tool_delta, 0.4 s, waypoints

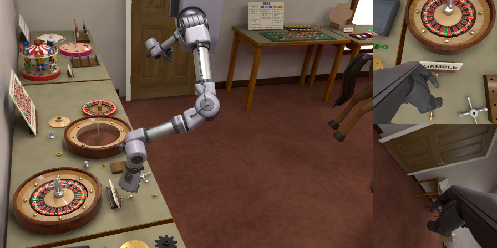R -32 889 2404, 66 74 13, 6 -22 97, 10, tips 15 29 124, 22 64 126, 5 44 74, -11 40 66, -27 38 59. L -141 991 1179, 23 72 65, 50 -66 56, 12, tips 15 -28 124, 22 -65 125, 5 -44 74, -11 -40 66, -27 -38 59. Base. Camera 1078, 4 50 86, 100 -9 0

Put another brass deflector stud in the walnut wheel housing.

R500500500500500500501t500500500i501500500m500500500r500500500l500500500 L505501501516508452499t500500500i500500500m500500500r500500500l500500500 B500500500
